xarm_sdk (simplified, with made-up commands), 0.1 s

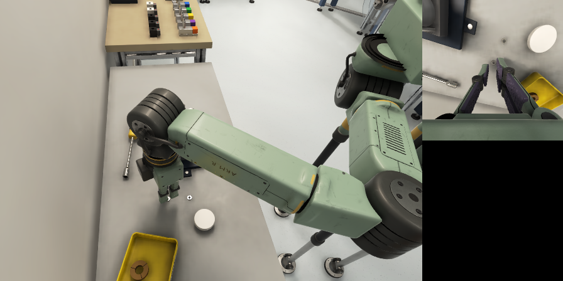R 666 248 50, 0 0 -100, -59 81 -1, 16. Base. Camera 575 513 584, 1 -63 -78, -99 -11 8
arm.set_servo_cartesian([666.2, 247.6, 49.8, -179.7, 0.0, -144.0])
arm.set_gripper_position(111)
base.move(0.0, 0.0, 0.0)

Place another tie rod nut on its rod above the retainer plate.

arm.set_servo_cartesian([666.0, 247.5, 42.8, -179.7, 0.1, -143.8])
base.move(-0.1, 0.0, 0.0)
